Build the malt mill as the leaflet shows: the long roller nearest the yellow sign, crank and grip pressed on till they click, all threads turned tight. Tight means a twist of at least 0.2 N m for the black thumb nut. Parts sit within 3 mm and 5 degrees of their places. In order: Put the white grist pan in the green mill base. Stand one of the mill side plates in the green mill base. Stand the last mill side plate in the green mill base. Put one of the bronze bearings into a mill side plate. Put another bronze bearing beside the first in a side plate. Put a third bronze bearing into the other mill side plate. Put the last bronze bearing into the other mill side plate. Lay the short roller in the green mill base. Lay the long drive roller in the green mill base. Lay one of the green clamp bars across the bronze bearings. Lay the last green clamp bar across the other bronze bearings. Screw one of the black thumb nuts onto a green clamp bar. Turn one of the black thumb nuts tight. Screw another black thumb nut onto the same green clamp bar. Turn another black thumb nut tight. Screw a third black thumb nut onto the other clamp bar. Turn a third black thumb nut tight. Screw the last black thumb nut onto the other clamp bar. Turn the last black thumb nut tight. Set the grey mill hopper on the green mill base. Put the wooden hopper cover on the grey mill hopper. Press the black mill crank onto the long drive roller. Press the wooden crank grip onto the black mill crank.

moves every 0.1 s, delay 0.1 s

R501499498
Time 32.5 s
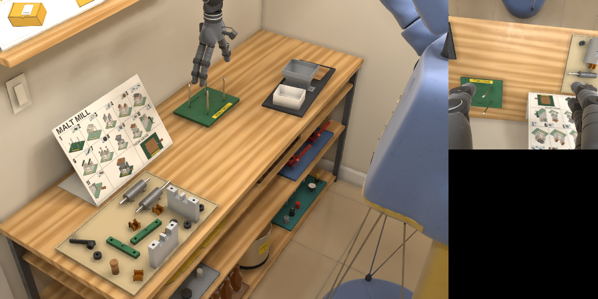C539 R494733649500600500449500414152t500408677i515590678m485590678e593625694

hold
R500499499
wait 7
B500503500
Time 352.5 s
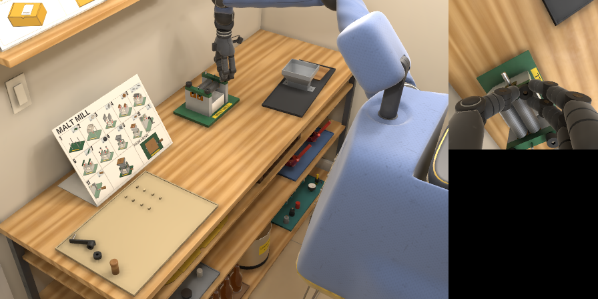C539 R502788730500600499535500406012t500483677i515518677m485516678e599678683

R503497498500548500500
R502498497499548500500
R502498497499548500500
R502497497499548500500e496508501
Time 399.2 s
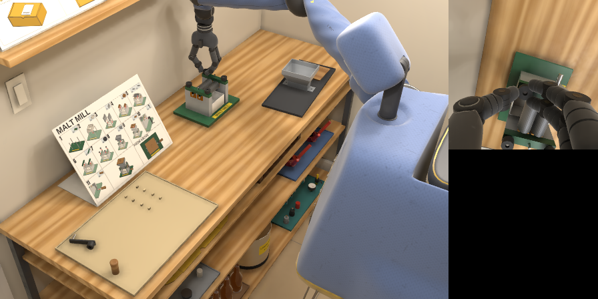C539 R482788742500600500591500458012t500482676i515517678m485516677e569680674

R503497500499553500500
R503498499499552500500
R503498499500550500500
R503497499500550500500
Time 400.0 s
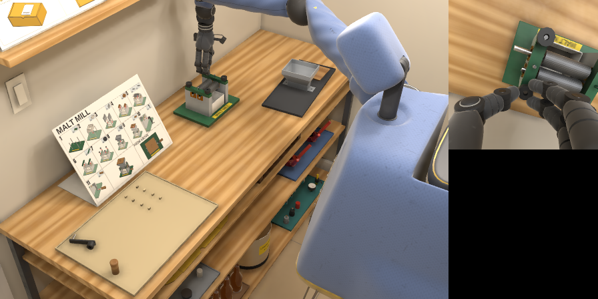C539 R483788743500600500461500408012t500482676i515518678m485517677e570689677

R503498497500548500500
R503497497500548500500e493504498
R503497496499547500500
R502497496499547500500e493503497
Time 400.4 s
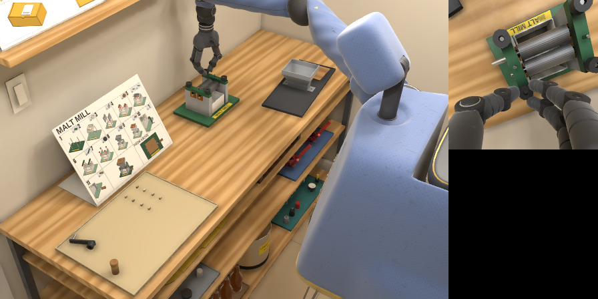C539 R484788743500600500410500457012t500483676i515518678m485517678e571689677

R502498496500547500500t500510496e493503498
R501497496500548500500e493503498
R501497496500548500500e492504498
R501497496500548500500e492505498
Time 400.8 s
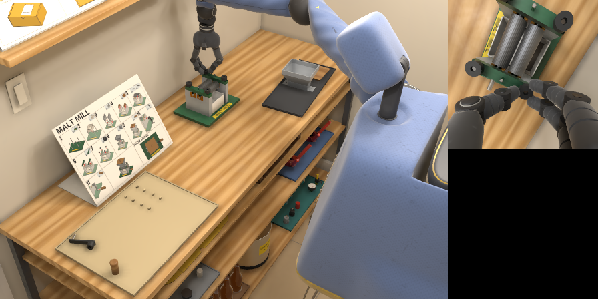C539 R484788742499600500404500527012t500483676i515518678m485517678e573689678

R500497496500548500500e490503497
R500497496500548500500e490503497
R500497497500547500500t500509496e490504497
R500497497499547500500
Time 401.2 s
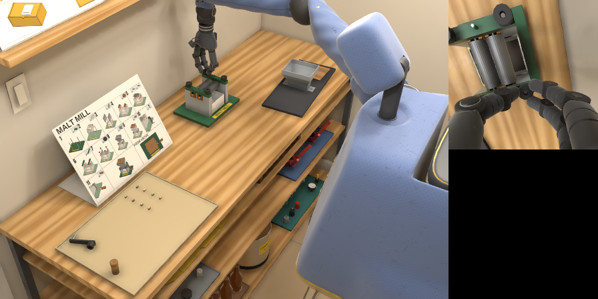C539 R484788741500600500446500584012t500483676i515518678m485517678e573689678

R500497497500544500500m500494498e490506497
R500497498500528500500m500493498
Rt500510496i500489496
R501497498t500509496i500490496m500495498
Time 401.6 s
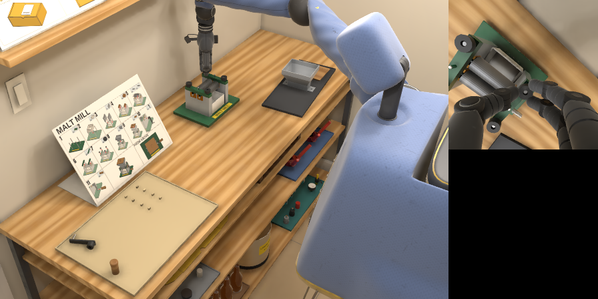C539 R483788741500600500494500600012t500482676i515518678m485516678e572689677

Rt500510496m500494498
Rt500508497i500492497m500495498
R501498498t500503499i500497499m500498499e494501497
R501498498500496500500t500499500i500501500m500501500e492497496
R502498498500480500500t500498500i500502500m500502500e491492495
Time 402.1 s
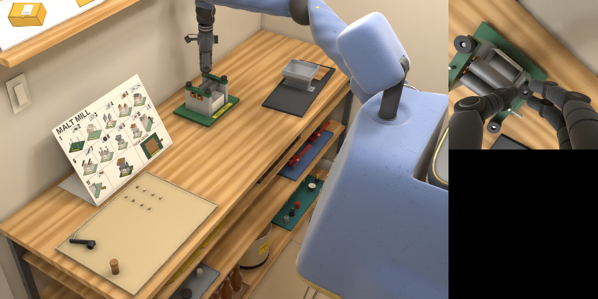C539 R483788741500600500494500600013t500481676i515518678m485517677e572689677

R502498498501462500500t500497500i500503500m500503500
R502498499501453500500t500496500i500504500m500505500
R502498499500451500500t500496500i500503499m500506500
R501498499500450500500t500497500i500502499m500505500e489494495
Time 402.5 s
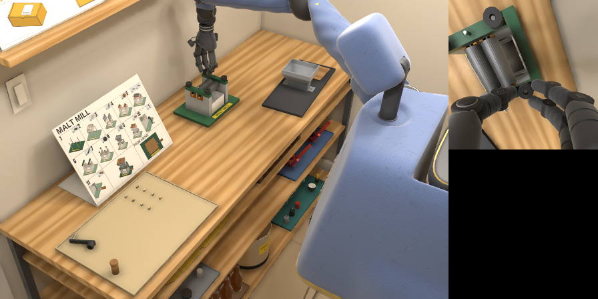C539 R484788741500600500441500581022t500477676i515523679m485521677e573684677

R501498500500450500500t500498500
R501498499500453500500
R501498499501456500500
R501498499501458500500i500499500
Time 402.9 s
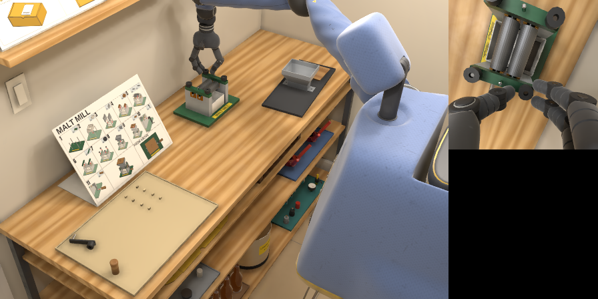C539 R484788742500600499402500521027t500475676i515525678m485524678e571680675

R501498500501455500500
R500498500500451500500
R500498500500448500500
R499498499501448500500e487492493
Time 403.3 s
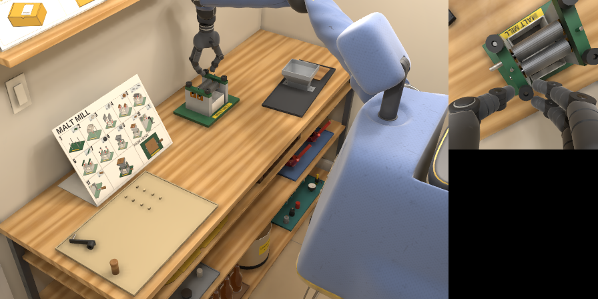C539 R484788742500600499412500452027t500475676i515524678m485525678e569676674

R499497499501449500500
R499497499500450500500
R499498499500452500500
R499498498501452501500
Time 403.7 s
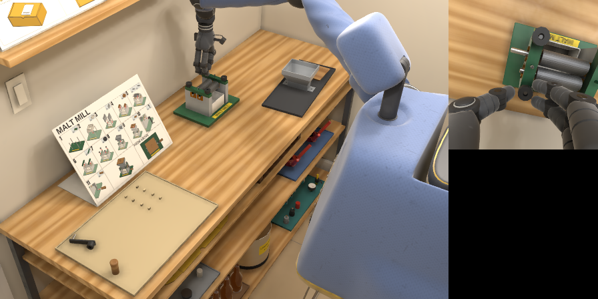C539 R483788743500600499471499404027t500475676i515524678m485525678e566671671

R500498498501452501500
R500498498501453500500
R499498498500453500500
R499498497500453500500
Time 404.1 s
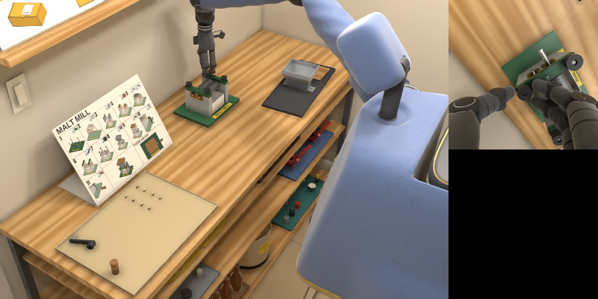C539 R483788742500600500541500409027t500475676i515524678m485525678e566669670

R500498497501453500500
R500498497501453500500
R500497497500453500500
R500498497500453500500
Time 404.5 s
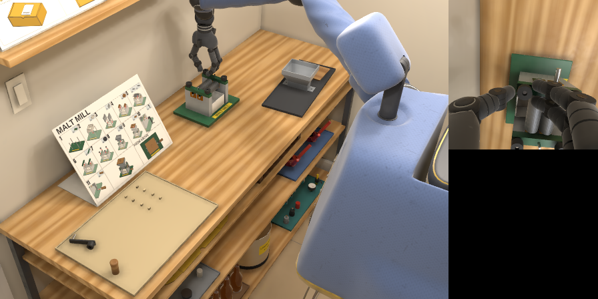C539 R483788742500600500591500459027t500475676i515524678m485525678e566669670

R500498497500452500500
R501498497500452500500
R501498497501452501500
R502498497501453501500
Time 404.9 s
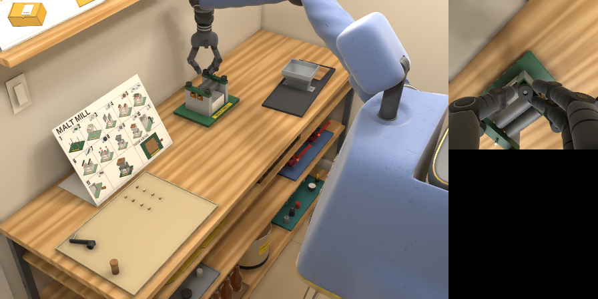C539 R482788741500600500596500530027t500475676i515524678m485525678e566668670

R503498497500453500500
R501498497500464500500
R500498498500482500500
hold
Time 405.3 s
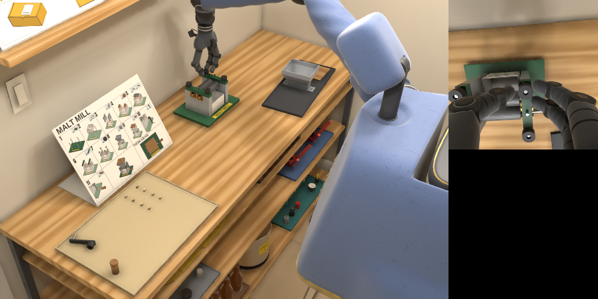C539 R483788741499600500563501578027t500475676i515524678m485525678e567668671

hold
Rt500504500i500497500m500497500
Rt500505500i500490500m500489500e496513502
R501498499t500505500
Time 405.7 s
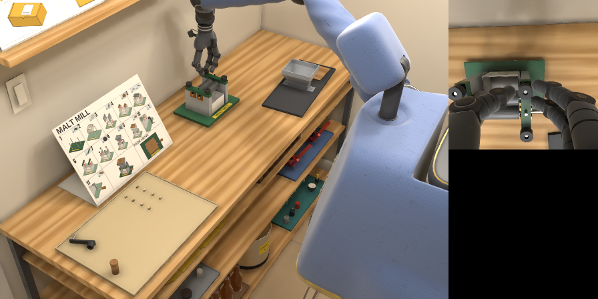C539 R483788741499600500562501579023t500477676i515522678m485523678e567668671

Rt500505500i500499500m500496500
Rt500501500i500499500m500501500
Rt500510496i500493497m500495498
Rt500518492i500485494m500487495
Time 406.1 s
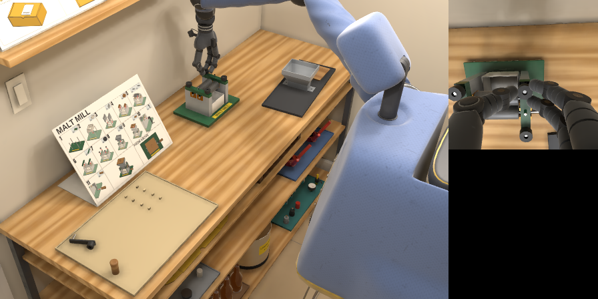C539 R483788741499600500562501579015t500480677i515519678m485517678e568669671

Rt500520491i500483493m500484494
R501498498500503500500t500517493i500485495m500487495
R500498498500520500500t500515494i500487496m500489496e495518503
R500498499500538500500
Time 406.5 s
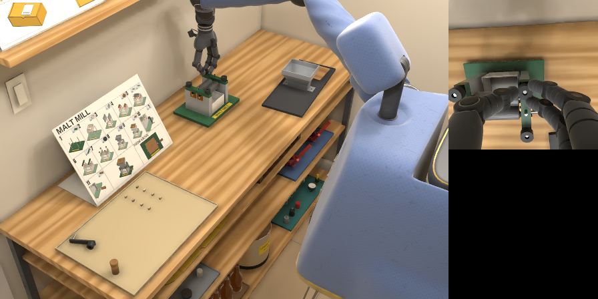C539 R483788741500600500566501575011t500482676i515517678m485515677e568669671

R500498499500548500500t500516493i500485494m500488495
R501498499500553500500t500518492i500484494m500486495
R501498500499551500500t500520491i500483493m500485494
R501498500499546500500
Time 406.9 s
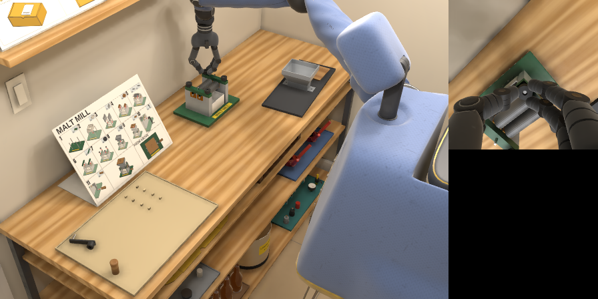C539 R483788742500600500599500512011t500482676i515517678m485515677e569676674

R501498499500543500500t500519491m500486494e491515500
R502498499500546500500i500484494
R502498500500550500500t500518492
R502498500500552500500
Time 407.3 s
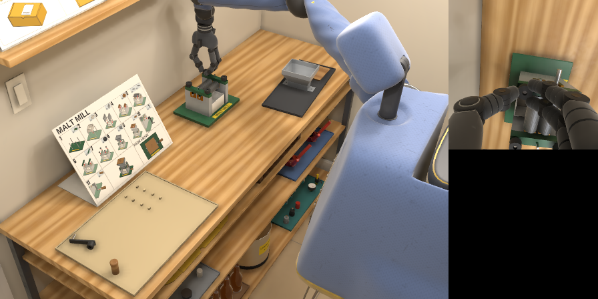C539 R482788742500600500584500445011t500482676i515516678m485515677e569681675

R502498499500552500500
R503498499499551500500e490512498
R503498499499550500500
R503498498500549500500
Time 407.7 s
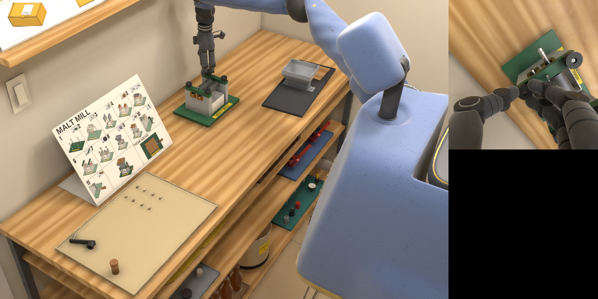C539 R483788743500600499521500402011t500482676i515516678m485515677e570686676

R503498498500548500500
R503498498500548500500
R503498498499547500500e492508498
R503498497499547500500e490502497
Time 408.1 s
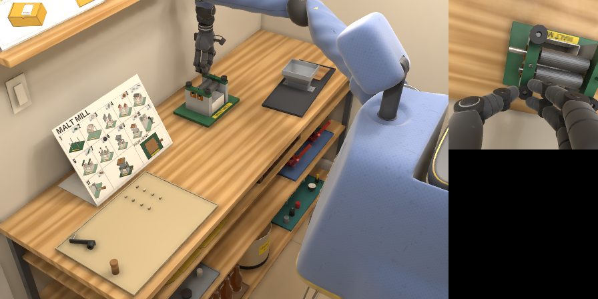C539 R483788743499600500451500413011t500482676i515516678m485515677e571690677

R503497497500547499500
R503497497500547499500e493504497
R503498497500548500500
R502497496500547500500e494504498
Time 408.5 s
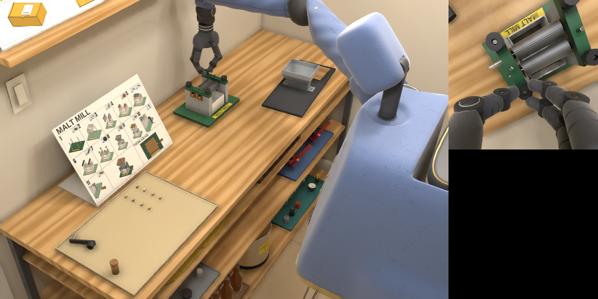C539 R484788742500600500406500467011t500482676i515517678m485515677e571689677

R502498496500543500500e494502498
R502498496500534500500e492496497
R501497497499528500500e491493495
R501497497500527500500e489493495
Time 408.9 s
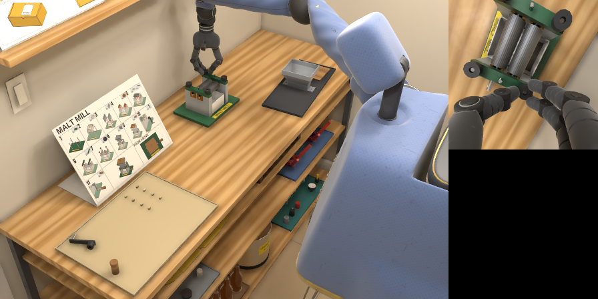C539 R484788742499600500403500525011t500482676i515517678m485515677e572688677

R501497497500527500500e491495496
R501497497500527500500e491495496
R501497497500527500500
R501497497500527500500e492506498
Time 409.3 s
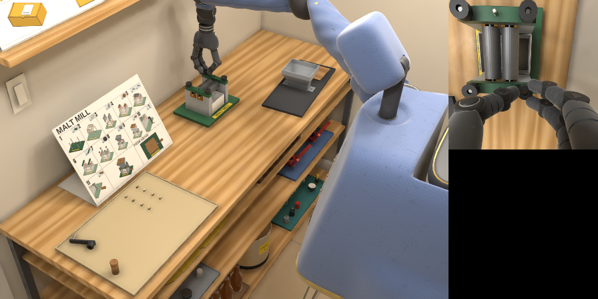C539 R484788742499600500421500561011t500482676i515516678m485516677e572683676

R501497497500527500500
R501497497500527500500e490502497
R501497497500523500500
R501497497500516500500
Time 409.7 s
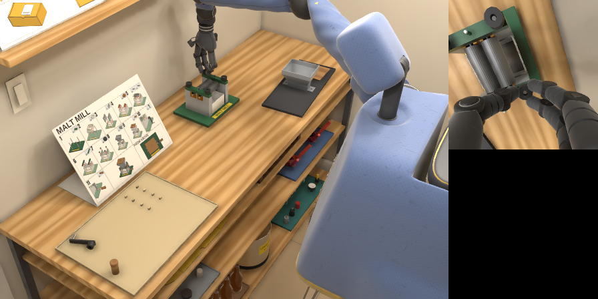C539 R484788741499600500450500587011t500482676i515516678m485516678e572683676

R501498498500511500500
R501498498500496500500
hold
hold
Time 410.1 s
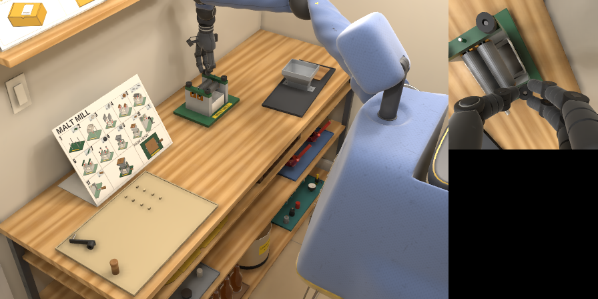C539 R484788741499600500454500589011t500482676i515516678m485517678e573684677

hold
hold
R501498498500505500500
R501498498500510500500
R501498498500512500500
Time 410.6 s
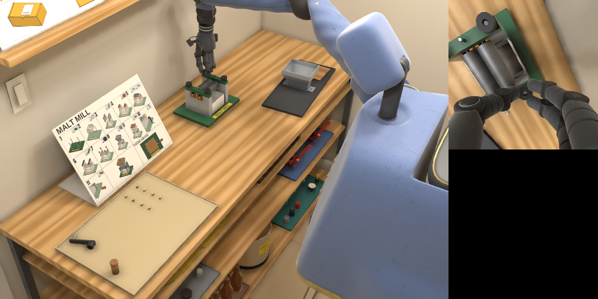C539 R484788741499600500458500591011t500482676i515516678m485517678e573684677

R501498498500512500500
R501498498500498500500
hold
hold
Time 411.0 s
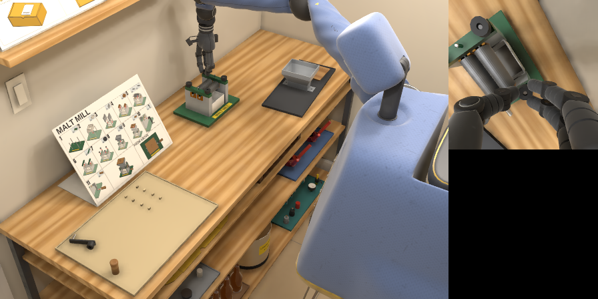C539 R484788741499600500462500592011t500482676i515516678m485517678e573685677

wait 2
Rt500513494i500488495m500487495
Rt500505499i500496499m500496499
Rt500499500i500501500m500501500
Rt500498500i500502500m500502500
Rt500497500i500503500m500503500
Rt500496500i500504500m500504500
Rt500488500i500515500m500513500
Rt500481500i500523499m500520500
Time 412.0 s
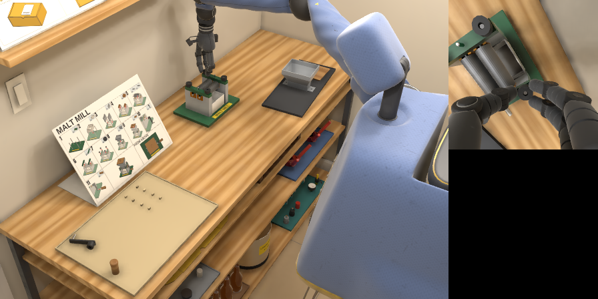C539 R484788741499600500462500593019t500478676i515519678m485521678e573685677

Rt500475500i500529499m500524500
Rt500474500i500526500m500525500
Rt500473500i500525500m500526500
Rt500475500i500524500m500527500
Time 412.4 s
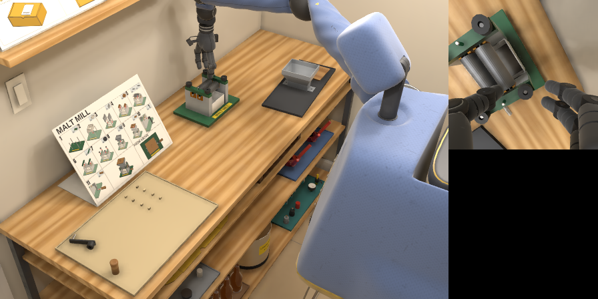C539 R484788741499600500462500593074t500451677i515549678m485546678e573685677

Rt500480500i500521500m500523500
Rt500486500m500514499
Rt500492500
hold
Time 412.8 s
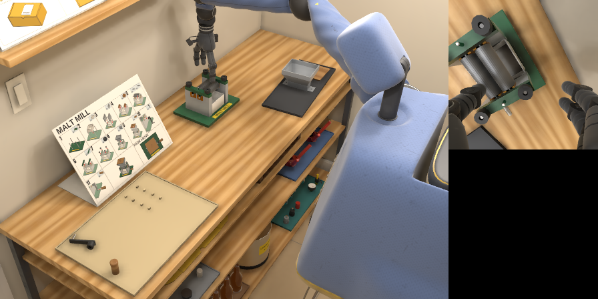C539 R484788741499600500462500593129t500424677i515576678m485576679e573685677

hold
Rt500501500
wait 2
R501497498
R501491498e493495496
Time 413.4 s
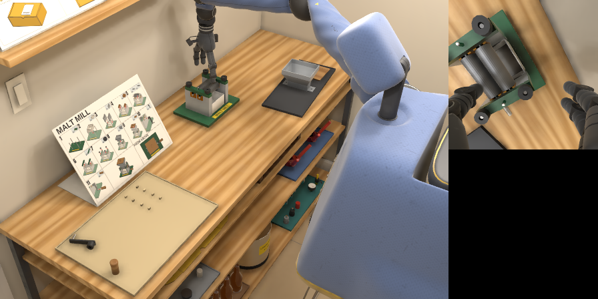C539 R484788741499600500462500593134t500421677i515577678m485577678e573684677

R504484499501501501500e497489498
R515475501501504502500e514487503
R529471504501506503500e533491509
R541475507502509504500e551499514
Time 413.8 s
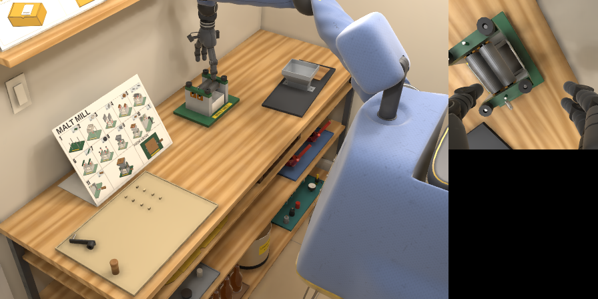C539 R486782742498600501465499594133t500421677i515577678m485577678e577679677

R549483508502511505500e561504515
R552490509501512506500e565506512
R555496510501513506500e566511509
R558499510501514506500e570514505
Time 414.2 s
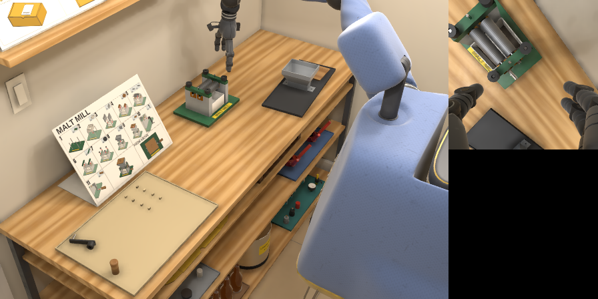C539 R506775746491599505480494598134t500421677i515577678m485578678e606678684

R561502511501514507500e571518502
R562504511501514508500e572521498
R564508512500515508500
R565510512500515509500
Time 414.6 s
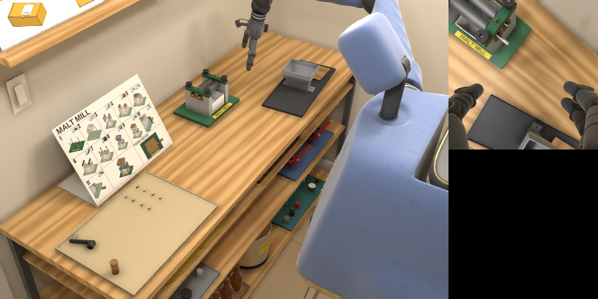C539 R531776752482598510502490600134t500421677i515577678m485578678e639685685

R565512512499515509500
R565512512499514509500
R564514511499514509500
R562514511499514508500
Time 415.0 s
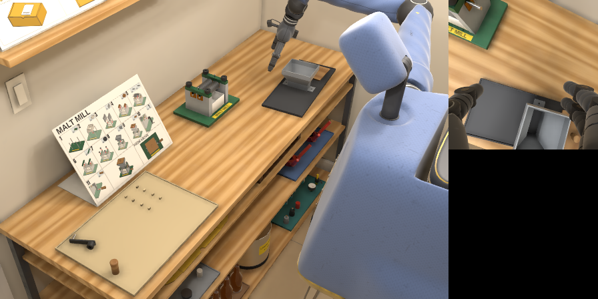C539 R559782758472595514525493596134t500421677i515577678m485578678e669698679

R555513510499512508500
R544511508499509507500
R530507505499507504500
R517503502500504502500
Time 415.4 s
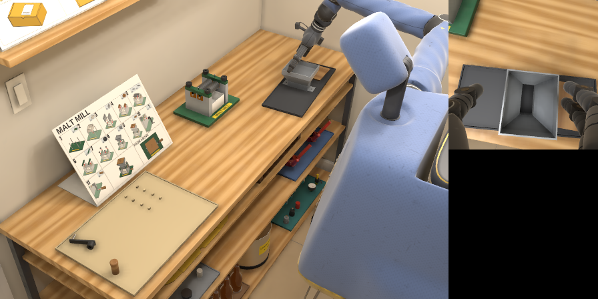C539 R583788763464591518543499590134t500421677i515577678m485578678e690708670

R507500500
hold
R500498499500501500500
hold
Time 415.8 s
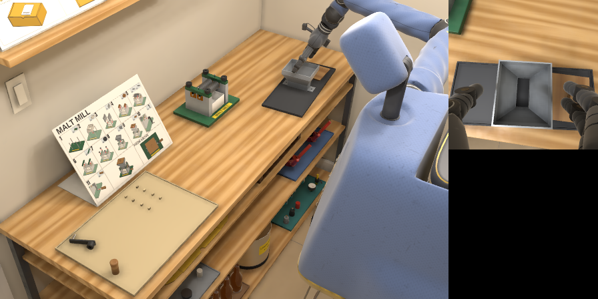C539 R587789764463591519546500589134t500421677i515577678m485578678e694710668

R500498498
hold
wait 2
R499498498
hold
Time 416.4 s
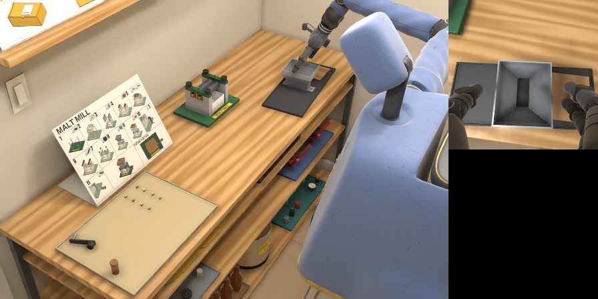C539 R587789764463591519547500588134t500421677i515577678m485578678e694710668

hold
hold
R501502499
R501507500500499500500
R501515500
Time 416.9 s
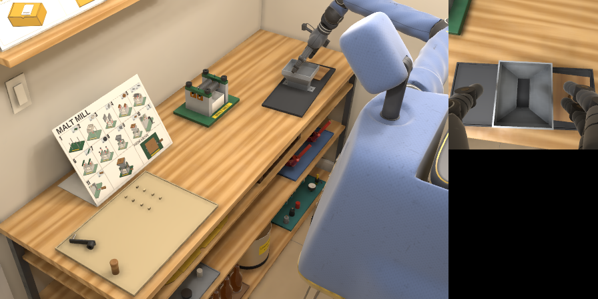C539 R587790764463591519547500588134t500421677i515577678m485578678e693710668

R501519499
R501517498
R501510498
R500503498
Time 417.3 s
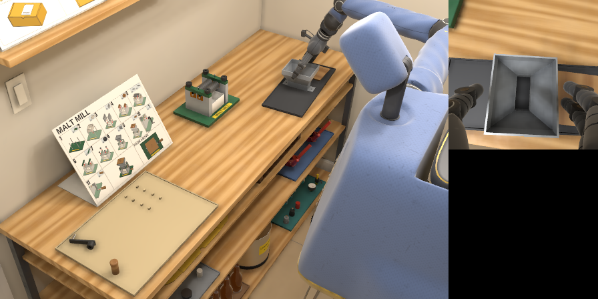C539 R587798765463591519546500589134t500421677i515577678m485578678e693710668

hold
hold
hold
R501498499
hold
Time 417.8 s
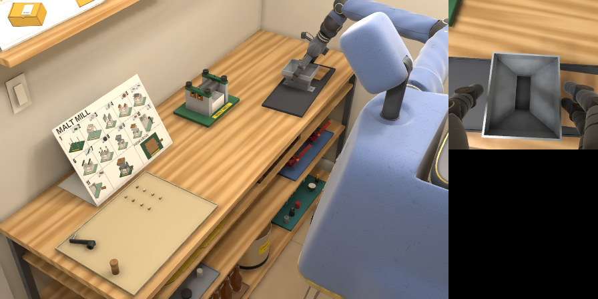C539 R587799765463591519546500589134t500421677i515577678m485578678e693710668

R501498499
R501498499
R501498499
hold
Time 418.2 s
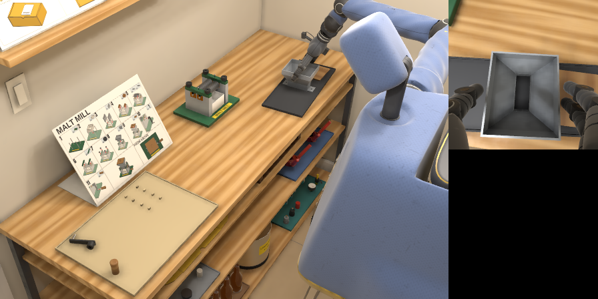C539 R588799765463591519546500589134t500421677i515577678m485578678e693710668

hold
Rt500504500i500496500m500495500
Rt500512500i500488500m500487500
Ri500488500m500487500
Rt500508500i500488500m500488500
Rt500498500i500499500m500499500
